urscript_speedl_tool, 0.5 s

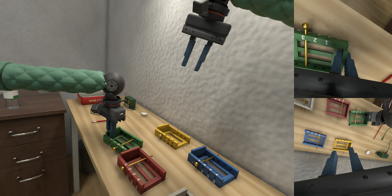R 132 16 451, -18 97 17, -88 -24 42, 29. L -116 324 550, -1 100 0, -76 0 65, 9. Camera 350, 3 28 96, 100 -10 0

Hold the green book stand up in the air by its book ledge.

speedl(in_tool([0.022, 0.027, -0.003, -0.11, -0.06, 0.13]), a=5) # right
rq_move(188) # right
speedl(in_tool([0.005, -0.003, -0.112, 0.06, 0.09, -0.14]), a=5) # left
rq_move(255) # left
